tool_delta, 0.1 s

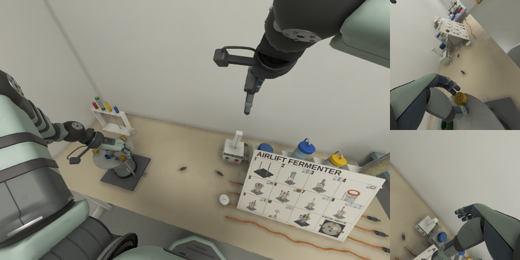R 135 206 301, 0 100 0, 27 0 96, 81, tips 13 -10 103, 18 89 104, 3 90 105, -11 90 102. L -313 522 325, 0 100 0, -97 0 -23, 34, tips 12 -17 104, 20 -63 105, 5 -63 105, -8 -34 55. Base. Camera 718, 0 73 68, 100 0 0

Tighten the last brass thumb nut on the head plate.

R500500500 L500500500500500449501t500500500i500500500m500500500r500500499 B500500500
